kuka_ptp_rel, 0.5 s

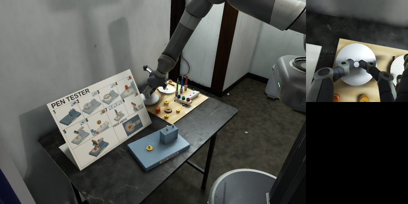R joints 10 65 -4 89 -9 0 106, 742 -167 56, 43 -14 -89, -31 -95 0, 9, tips 0 -19 175, 30 119 161, 0 14 178, -30 119 161. Torso joints 872. Base. Camera 368 853 745, 27 -78 -57, -95 -32 -1

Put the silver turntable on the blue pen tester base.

PTP_REL {A1 4.91, A2 -11.94, A3 5.68, A4 6.22, A5 -5.47, A6 6.52, A7 -5.57}
GRIP(0.0)
SET_thumb({thumb_x 0.0, thumb_y 2.0, thumb_z -0.9})
SET_index({index_x 0.0, index_y -12.1, index_z 8.0})
SET_middle({middle_x 0.0, middle_y -2.2, middle_z -1.1})
SET_ring({ring_x 0.0, ring_y -12.1, ring_z 8.0})
